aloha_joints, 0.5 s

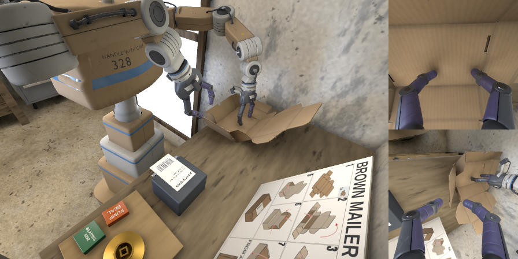R joints 109 26 -89 111 -64 -2 107, 431 -50 1026, 33 45 -83, 22 82 53, 40, tips 0 -29 146, 0 28 146. L joints 99 13 -117 63 -62 11 40, 536 205 858, 17 -4 -98, 21 98 0, 68, tips 0 44 146, 0 -41 145. Torso joints 472. Base. Camera 617 -513 1357, -32 69 -65, 88 47 7
[1.733, 0.235, -2.041, 1.095, -1.090, 0.199, 0.705, 0.54, 0.000, 0.044, 0.146, 0.000, -0.041, 0.145, 1.897, 0.450, -1.552, 1.940, -1.120, -0.028, 1.876, 0.32, 0.000, -0.029, 0.146, 0.000, 0.028, 0.146, 0.472, 0.000, 0.000, 0.000]

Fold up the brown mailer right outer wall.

[1.735, 0.237, -2.038, 1.099, -1.093, 0.197, 0.706, 0.60, 0.000, 0.046, 0.146, 0.000, -0.047, 0.147, 1.754, 0.385, -1.612, 1.875, -1.037, -0.166, 1.795, 0.02, 0.000, -0.016, 0.143, 0.000, 0.013, 0.142, 0.472, 0.000, 0.000, 0.000]
